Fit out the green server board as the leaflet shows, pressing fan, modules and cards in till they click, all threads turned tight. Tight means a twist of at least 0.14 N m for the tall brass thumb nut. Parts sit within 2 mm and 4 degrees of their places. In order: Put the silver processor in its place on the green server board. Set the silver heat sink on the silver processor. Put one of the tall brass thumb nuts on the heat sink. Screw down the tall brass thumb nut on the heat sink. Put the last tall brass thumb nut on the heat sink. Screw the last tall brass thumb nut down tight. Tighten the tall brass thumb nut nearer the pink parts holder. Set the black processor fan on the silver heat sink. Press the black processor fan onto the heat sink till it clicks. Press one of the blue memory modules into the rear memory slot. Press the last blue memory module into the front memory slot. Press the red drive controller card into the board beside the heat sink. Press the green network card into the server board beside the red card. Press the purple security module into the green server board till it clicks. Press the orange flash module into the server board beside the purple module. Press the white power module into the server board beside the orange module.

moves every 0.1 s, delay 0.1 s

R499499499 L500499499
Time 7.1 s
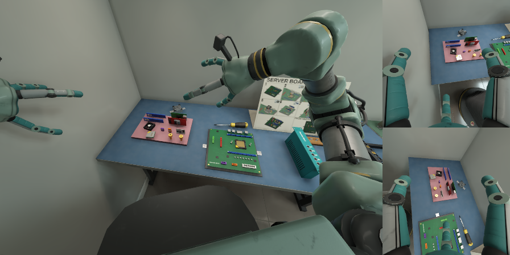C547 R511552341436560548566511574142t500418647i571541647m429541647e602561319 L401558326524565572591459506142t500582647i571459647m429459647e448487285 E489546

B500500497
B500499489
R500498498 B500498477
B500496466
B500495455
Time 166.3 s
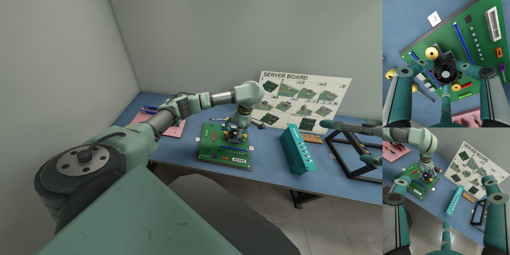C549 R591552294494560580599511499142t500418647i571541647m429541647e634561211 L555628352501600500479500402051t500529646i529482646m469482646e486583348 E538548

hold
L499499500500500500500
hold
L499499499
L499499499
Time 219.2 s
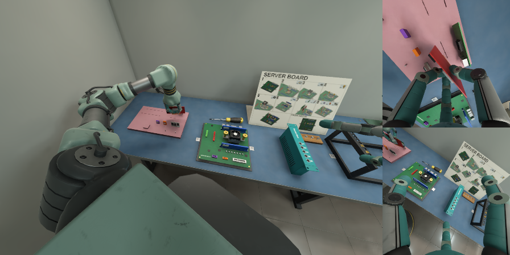C549 R591552294494560580599511499142t500418647i571541647m429541647e635561211 L478621388504597523504477597002t500514645i502496644m493496643e413575342 E538548

L554492466511461476500
L554495467504460474500
L553497468495459476500
L552498469487459479500
L553499470480460484500
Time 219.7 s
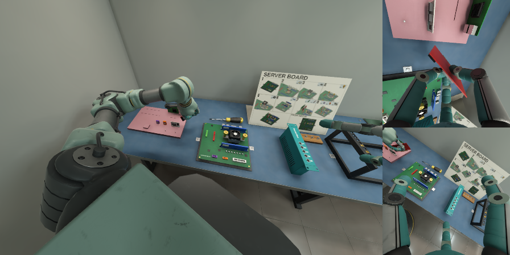C549 R591552294494560580599511499142t500418647i571541647m429541647e635561211 L500617375515589542446472579002t500514645i502496644m493496643e423580345 E538548

L552500470476461490500
L551503472474464497500e567492517
L548505473474468502500
L543509476477474506500
L536512480481479507500
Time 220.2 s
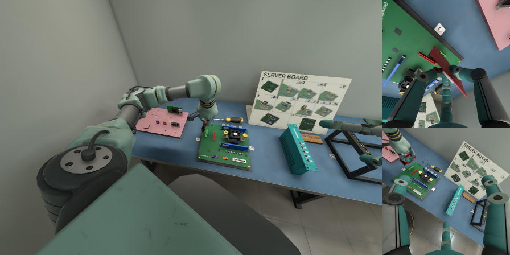C549 R591552294494560580599511499142t500418647i571541647m429541647e635561211 L520619363511597522411499546002t500514645i502496644m493496643e448579353 E538548

L526515485487485507500
L516515490492490505500
L507511495
L502505498
hold
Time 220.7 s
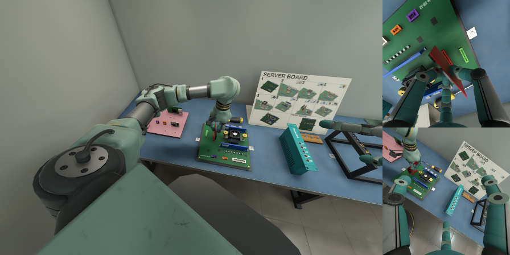C549 R591552294494560580599511499142t500418647i571541647m429541647e634561211 L532625356499600501402499522002t500514645i502496644m493496643e463577354 E538548

hold
hold
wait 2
L498499500
hold
hold
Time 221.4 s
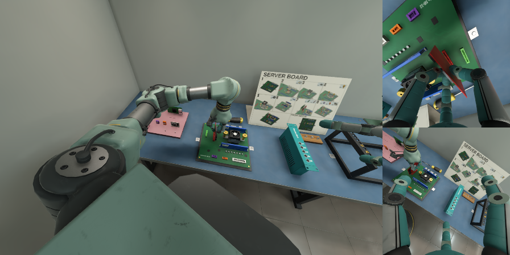C549 R591552294494560580599511499142t500418647i571541647m429541647e634561211 L532626356499600501402499522002t500514645i502496644m493496643e463578354 E538548

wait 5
L500499499500501501500
L500500499500502502500
L500500499500504502500
L500500499500504502500
L500500498500504502500
